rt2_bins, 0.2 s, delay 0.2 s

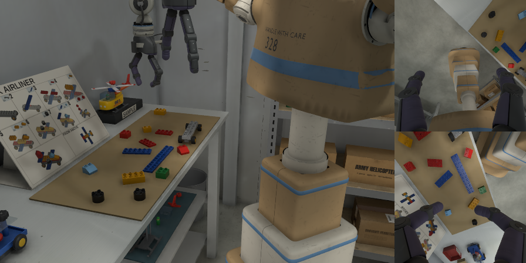R 368 -311 1056, -1 0 -100, -32 95 0, 52, tips 0 -37 137, 0 31 131. L 407 45 1196, 0 0 -100, 0 -100 0, 126, tips 0 75 146, 0 -74 147. Base. Camera 684 723 1326, -40 -84 -36, -91 42 0

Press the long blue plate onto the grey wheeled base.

0 125 129 104 128 128 143 159 128 128 124 128 131 129 128 128 128 128 128 128 0 128 128 128 128 128 128 128 128 128
